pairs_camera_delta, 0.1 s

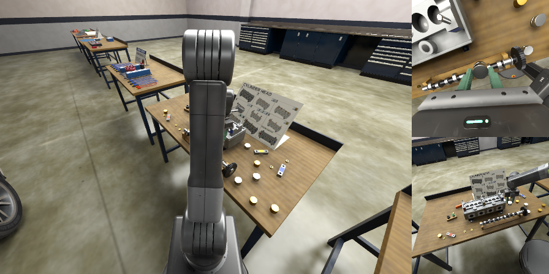R 88 -9 807, 0 76 65, 40 60 -69, 36. Base. Camera 703, 0 -75 -66

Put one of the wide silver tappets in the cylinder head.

position x=+0 y=+0 z=+0 grip=-36 | base forward=+52 left=+36 turn_left=+0.0
